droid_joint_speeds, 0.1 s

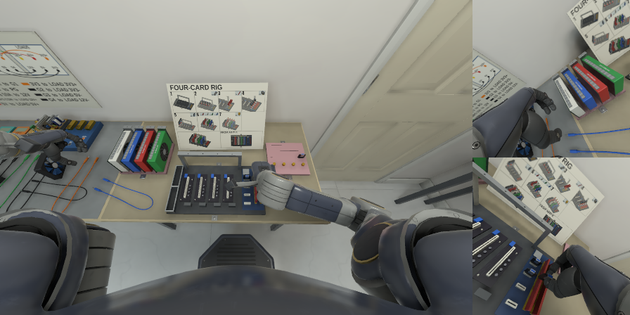R joints 46 38 -106 129 2 -102 70, 345 -72 102, 0 0 -100, 100 -1 0, 0, tips 14 38 124, 16 55 125, 7 45 63, -10 42 56, -22 41 51. L joints 103 71 -72 92 81 -73 -17, 391 532 208, 0 0 -100, -100 0 0, 37, tips 15 -21 124, 24 -73 125, 7 -73 125, -10 -40 66, -22 -39 60. Torso joints 619. Base. Head 0 57. Camera 102 2 646, 54 0 -84, 0 -100 0

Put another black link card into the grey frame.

[-0.10, -0.18, -0.41, -0.23, -0.35, 0.11, 0.32, 1.00, 0.000, 0.000, 0.000, 0.000, 0.000, 0.000, 0.000, 0.000, 0.000, 0.000, 0.000, 0.000, 0.000, 0.000, 0.000, 0.00, -0.01, -0.01, 0.01, -0.01, 0.01, 0.01, 0.62, 0.000, 0.000, 0.000, 0.000, 0.000, 0.000, 0.000, 0.000, 0.000, 0.000, 0.000, 0.000, 0.000, 0.000, 0.000, 0.005, 0.000, 0.000, 0.00, 0.00, 0.00]
